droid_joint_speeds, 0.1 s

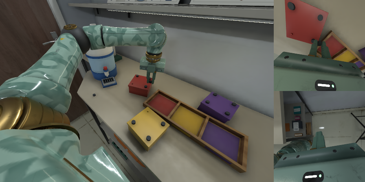R joints 121 130 -86 126 -112 99 -43, 295 -530 123, 49 9 -86, 16 -99 -1, 0. L joints 120 51 -103 98 135 -108 107, 530 279 102, 0 0 -100, 45 -89 0, 15. Torso joints 235. Base. Head 42 43. Camera 173 55 414, 54 49 -68, 67 -74 0

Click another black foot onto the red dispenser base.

[0.00, 0.00, -0.01, -0.01, 0.00, 0.00, 0.00, 1.00, 0.11, 0.58, -0.10, 0.25, -0.02, -0.17, 0.04, 0.94, 0.000, 0.000, 0.000, 0.00, 0.00, 0.00]
